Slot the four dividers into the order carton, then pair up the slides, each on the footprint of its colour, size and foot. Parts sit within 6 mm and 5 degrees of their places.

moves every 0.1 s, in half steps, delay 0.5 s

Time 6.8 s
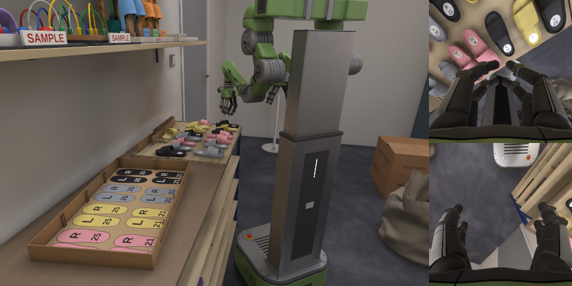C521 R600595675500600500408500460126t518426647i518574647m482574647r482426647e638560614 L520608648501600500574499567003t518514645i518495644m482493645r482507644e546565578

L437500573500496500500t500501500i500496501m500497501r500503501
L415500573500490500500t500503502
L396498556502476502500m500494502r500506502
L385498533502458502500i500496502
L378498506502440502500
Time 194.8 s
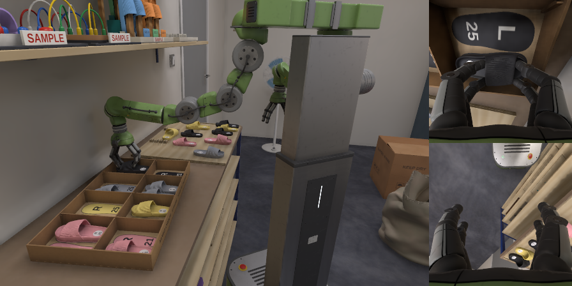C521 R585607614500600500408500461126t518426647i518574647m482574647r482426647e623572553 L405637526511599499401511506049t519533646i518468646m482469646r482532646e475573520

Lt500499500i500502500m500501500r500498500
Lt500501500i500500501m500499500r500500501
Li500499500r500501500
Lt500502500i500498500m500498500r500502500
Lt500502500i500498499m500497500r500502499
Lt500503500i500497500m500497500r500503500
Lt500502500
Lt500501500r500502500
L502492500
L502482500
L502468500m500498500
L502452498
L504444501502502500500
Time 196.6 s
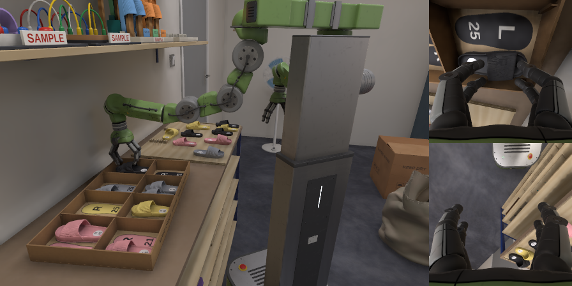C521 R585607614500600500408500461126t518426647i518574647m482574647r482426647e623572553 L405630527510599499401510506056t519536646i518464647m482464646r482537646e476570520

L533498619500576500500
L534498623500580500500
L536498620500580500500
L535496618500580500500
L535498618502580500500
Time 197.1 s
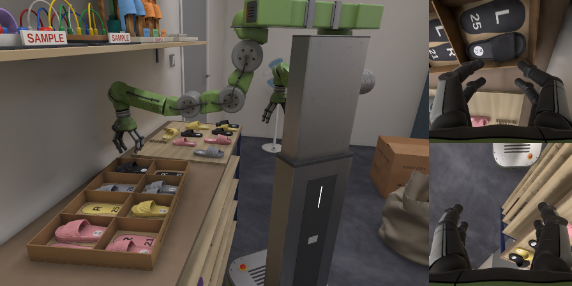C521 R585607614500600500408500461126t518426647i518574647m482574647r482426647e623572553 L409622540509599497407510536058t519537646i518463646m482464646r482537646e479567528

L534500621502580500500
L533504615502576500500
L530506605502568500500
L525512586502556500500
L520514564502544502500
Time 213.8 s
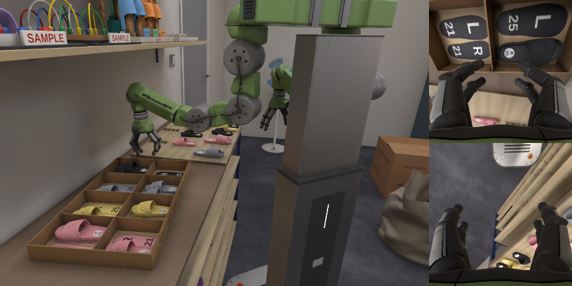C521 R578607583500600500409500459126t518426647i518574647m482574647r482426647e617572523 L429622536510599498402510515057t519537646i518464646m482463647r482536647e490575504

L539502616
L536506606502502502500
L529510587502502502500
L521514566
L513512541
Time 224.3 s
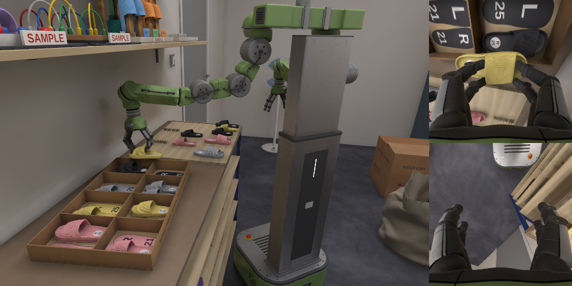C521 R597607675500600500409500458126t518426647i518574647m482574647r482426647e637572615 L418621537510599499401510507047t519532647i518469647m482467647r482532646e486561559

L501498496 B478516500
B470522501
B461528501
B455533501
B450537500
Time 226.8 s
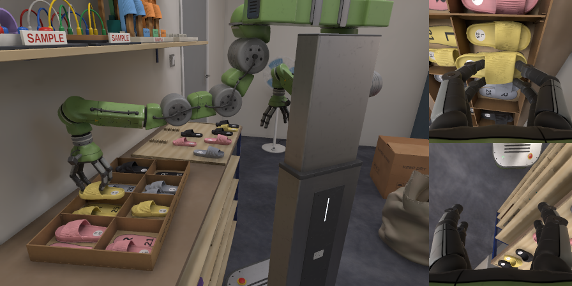C521 R580607593500600500409500458126t518426647i518574647m482574647r482426647e619572533 L401621453510599499401510507047t519532647i518469647m482467647r482532647e469561475

L501496506
L499498508
L498502512500502500500
L496506517
L498514516500502500500
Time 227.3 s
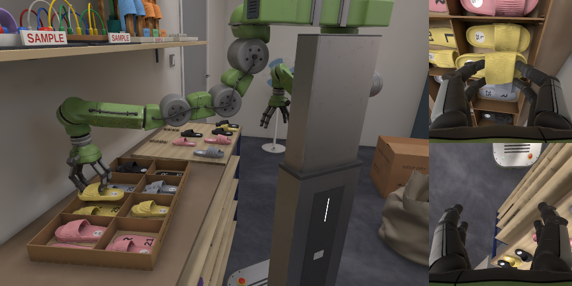C521 R579607592500600500409500458126t518426647i518574647m482574647r482426647e619572532 L401621452510599499401510507047t519532647i518469647m482467647r482532647e469561474

L500526512500502500500
L501538506
L502544502
L502542500
L502538500
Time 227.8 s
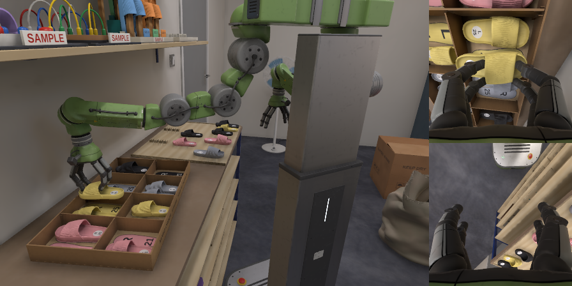C521 R579607592500600500409500458126t518426647i518574647m482574647r482426647e619572532 L400623455511599499401511508047t519532647i518469647m482467647r482532647e468561476

L502530500
L504518499
L502506500
L502500500
Lt500498499
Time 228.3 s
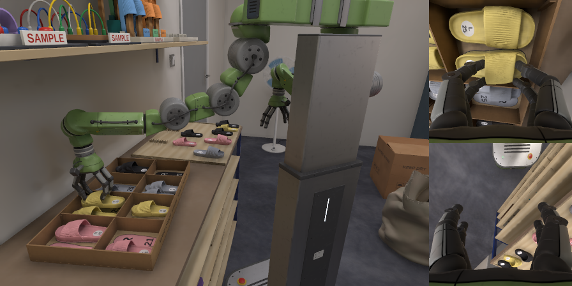C521 R579607592500600500409500458126t518426647i518574647m482574647r482426647e619572532 L400633456511599499401511508047t519532647i518469647m482467647r482532647e467564476

hold
hold
Lt500499500i500501500m500501500r500499500
Lt500501501i500499500m500499500r500501500
Lt500502501i500498500r500502500
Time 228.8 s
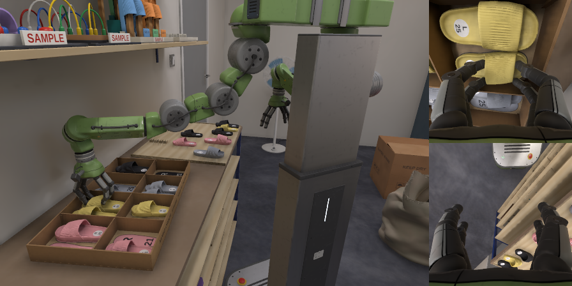C521 R579607592500600500409500458126t518426647i518574647m482574647r482426647e619572532 L400637456511599499401511508047t519532646i518469647m482467647r482532647e467566476

Lt500502500i500498500m500498500r500502500
Lt500503500i500497500m500497500r500503500
Lt500503500i500497500m500497500r500503500
Li500497500
Lr500502500
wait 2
L504488499
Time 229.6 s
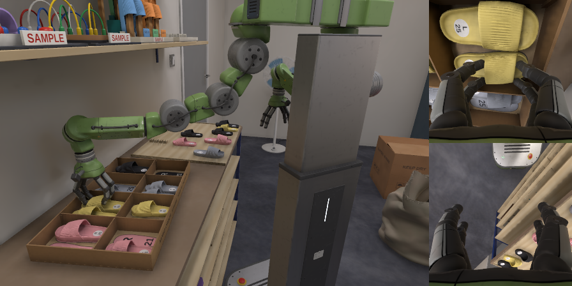C521 R579607592500600500409500458126t518426647i518574647m482574647r482426647e619572532 L400637456511599499401511508054t519535647i518466647m482464647r482535647e467566476

L504476499
L502460500
L504452499
L504448503
L508452513
L515468538500502500500
L525482567
L536494596500502502500
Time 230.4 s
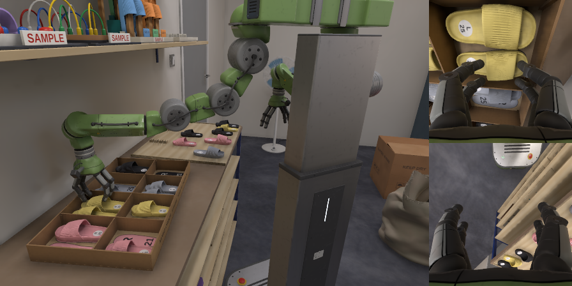C521 R579607592500600500409500458126t518426647i518574647m482574647r482426647e619572532 L400631456510599499401510508057t519536647i518464647m482463647r482537647e468564476

L543496615500502502500
L546500623502504502500
L544498623
L546500625502502500500
L544500625502502502500
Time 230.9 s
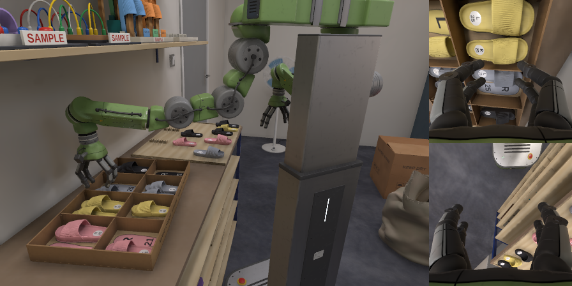C521 R579607592500600500409500458126t518426647i518574647m482574647r482426647e619572532 L403623466510600499401510509057t519536647i518464647m482463647r482537647e474566483

L544500623502504502500
L546500623500504502500
L546498625
L546498625502502502500
L546498623502504502500
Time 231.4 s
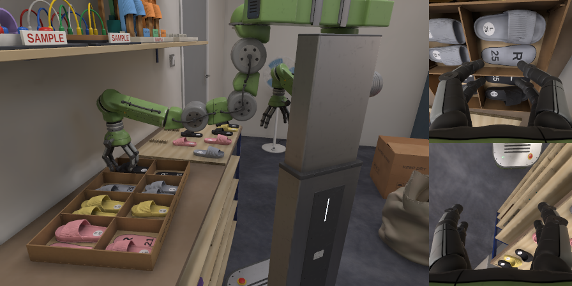C521 R579607592500600500409500458126t518426647i518574647m482574647r482426647e619572532 L413622495507600499401508512057t519536647i518464647m482463647r482537647e485572494

L546500623502504502500
L546498623502504502500
L544498621
L544498623502502502500
L544498623502504502500
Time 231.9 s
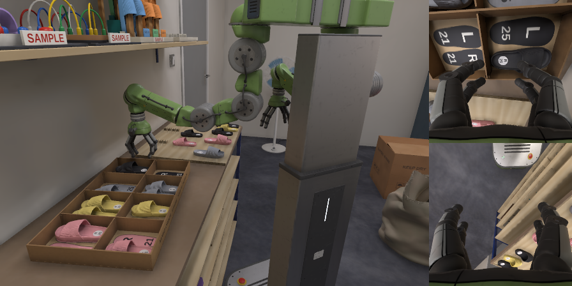C521 R579607592500600500409500458126t518426647i518574647m482574647r482426647e619572532 L425623528505600498401505514057t519536647i518464647m482463647r482537647e493575505

L546498623502504504500
L546498621
L544500621502502502500
L541500620504504501500
L541504614504504503500
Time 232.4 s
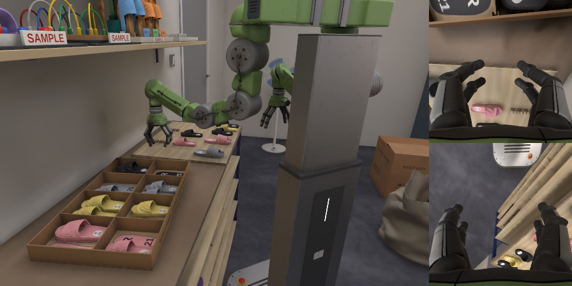C521 R579607592500600500409500458126t518426647i518574647m482574647r482426647e619572532 L437623564503600498402503518057t519536647i518464647m482463647r482537647e495576520

L535510598
L528512575502502502500
L519512554
L510510529
L504506514
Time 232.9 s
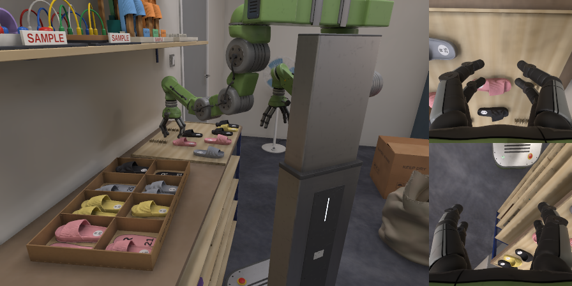C521 R579607592500600500409500458126t518426647i518574647m482574647r482426647e619572532 L449623596501600499402502521057t519536647i518464647m482463647r482537647e495572538

hold
hold
hold
hold
hold
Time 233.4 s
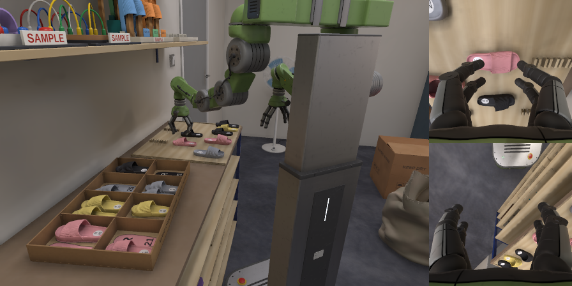C521 R580607592500600500409500458126t518426647i518574647m482574647r482426647e619572532 L454627611500600499402500522057t519536647i518464647m482463647r482537647e495568546

hold
L499498496
hold
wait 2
L501506496
L499512496
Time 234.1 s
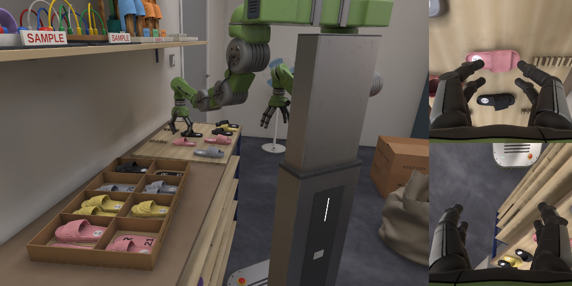C521 R580607592500600500409500458126t518426647i518574647m482574647r482426647e619572532 L454627612500600500402500522057t519536647i518464647m482463647r482537647e495568546

L499522496
L499528496
L501536496
L502532498
L502524500
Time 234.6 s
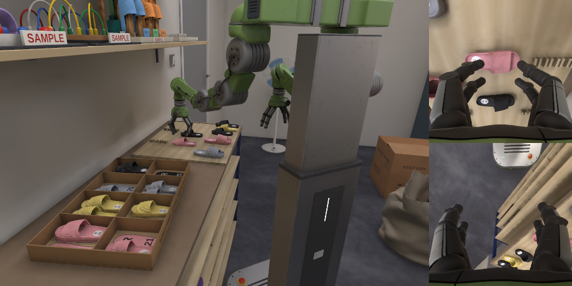C521 R580607592500600500409500458126t518426647i518574647m482574647r482426647e619572532 L454628611500600500402500522057t519536647i518464647m482463647r482537647e495568546

L502516500
L500508498
hold
hold
hold
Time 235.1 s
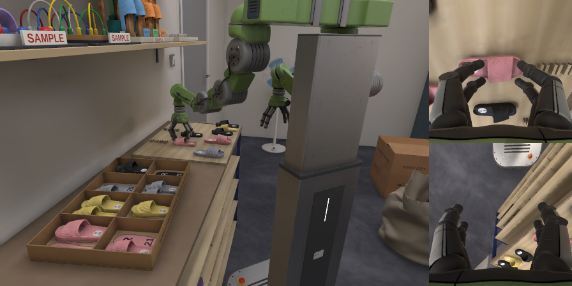C521 R579607592500600500409500458126t518426647i518574647m482574647r482426647e619572532 L454636611500600500402500522057t519536647i518464647m482463647r482537647e495570546

L502500498t500495500i500506500m500506500r500494500
L502502498i500510500m500511500r500489500
Lt500495500i500505500m500506500
Lt500494500i500499500m500505500r500495500
Lm500499500r500500499
L502498498t500498499i500504499m500504499r500496499
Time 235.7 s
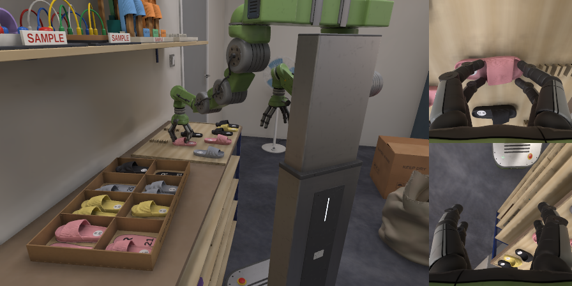C521 R580607592500600500409500458126t518426647i518574647m482574647r482426647e619572532 L453638611500600500402500522055t519536647i518464647m482464647r482536647e495570546

L502490498t500498499i500508499m500507499r500493499
L502476498m500508498
L502456500t500497499i500506499
L502442498m500506499r500494499
L501438496i500504499
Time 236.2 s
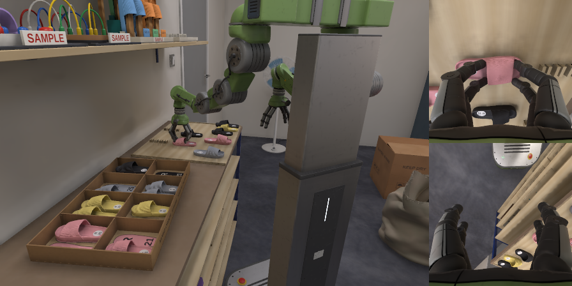C521 R579607592500600500409500458126t518426647i518574647m482574647r482426647e619572532 L453638611500600500402500522046t519529647i518467647m482469647r482530646e495570546

L501442490
L496452470
L493470442500498500500
L489486411
L485494385498498500500
